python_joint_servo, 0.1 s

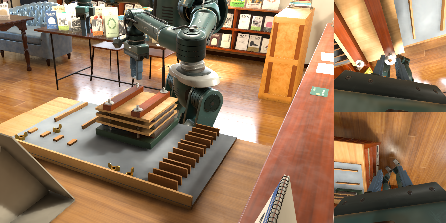R joints 79 65 -66 118 93 -105 -97, 389 -284 264, 0 0 -100, -51 -86 0, 42. L joints 73 55 -75 137 84 -97 90, 305 183 190, 0 0 -100, 16 -99 0, 29. Torso joints 488. Base. Camera 705 1350 603, -37 -83 -42, -91 40 2
right.servo_j([1.387, 1.130, -1.150, 2.061, 1.618, -1.832, -1.691])
right.gripper.move(0.042)
left.servo_j([1.275, 0.964, -1.317, 2.398, 1.461, -1.701, 1.566])
left.gripper.move(0.029)
torso.move(0.488)
base.move(0.000, 0.000, 0.000)

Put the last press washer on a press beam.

left.servo_j([1.242, 0.961, -1.342, 2.390, 1.410, -1.679, 1.560])
left.gripper.move(0.023)
